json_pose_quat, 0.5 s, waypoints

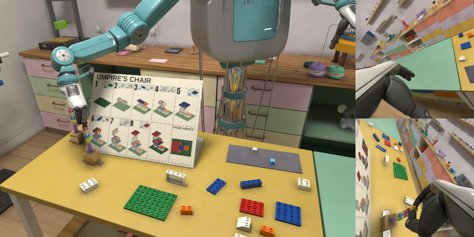R 238 -702 155, 0 -1 -100, 99 12 0, 3, tips 18 34 106, 18 58 108, 7 45 63. L 400 171 349, 0 0 -100, -100 0 0, 96, tips 15 12 123, 21 -106 124, 4 -106 125. Base. Camera 1034 -637 580, -83 27 -49, 32 95 -2
{"right": {"position": [0.238, -0.702, 0.155], "rotation": [0.002, 0.663, 0.749, -0.002], "gripper": 0.003, "thumb": [0.018, 0.034, 0.106], "index": [0.018, 0.058, 0.108], "middle": [0.007, 0.045, 0.063]}, "left": {"position": [0.400, 0.171, 0.349], "rotation": [0.000, 0.707, -0.707, 0.000], "gripper": 0.096, "thumb": [0.015, 0.012, 0.123], "index": [0.021, -0.106, 0.124], "middle": [0.004, -0.106, 0.125]}, "base": [0.000, 0.000, 0.000]}

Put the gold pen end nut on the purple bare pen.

{"right": {"position": [0.239, -0.703, 0.151], "gripper": 0.000, "thumb": [0.019, 0.038, 0.104], "index": [0.019, 0.052, 0.105], "middle": [0.007, 0.044, 0.063]}}
